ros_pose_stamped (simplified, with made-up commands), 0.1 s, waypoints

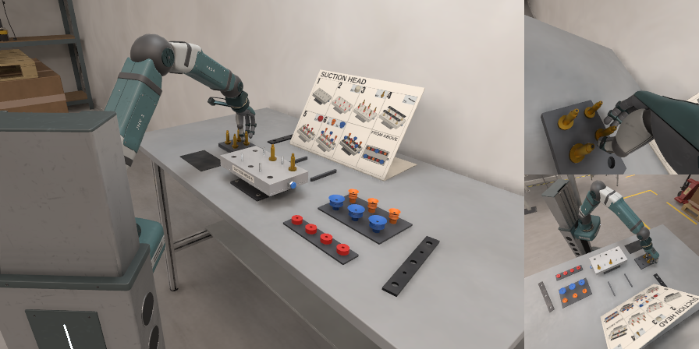R 661 -266 51, 0 0 -100, 90 -43 0, 24, tips 15 28 124, 24 66 125, 7 66 125. Base. Camera -639 -385 511, 90 4 -43, 4 -100 -1
pose: {position: {x: 0.6608, y: -0.2656, z: 0.0511}, orientation: {x: -0.845, y: -0.535, z: -0.001, w: 0.000}}
gripper: {position: 0.0236}
thumb: {thumb_x: 0.0155, thumb_y: 0.0278, thumb_z: 0.1245}
index: {index_x: 0.0239, index_y: 0.0664, index_z: 0.1253}
middle: {middle_x: 0.0067, middle_y: 0.0664, middle_z: 0.1253}
base: {forward: 0.0000, left: 0.0000, turn_left: 0.000}

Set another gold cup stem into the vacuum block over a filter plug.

pose: {position: {x: 0.6608, y: -0.2657, z: 0.0514}, orientation: {x: -0.844, y: -0.536, z: -0.002, w: 0.001}}
gripper: {position: 0.0162}
thumb: {thumb_x: 0.0155, thumb_y: 0.0338, thumb_z: 0.1245}
index: {index_x: 0.0239, index_y: 0.0614, index_z: 0.1253}
middle: {middle_x: 0.0067, middle_y: 0.0614, middle_z: 0.1253}
base: {forward: 0.0008, left: 0.0000, turn_left: -0.001}
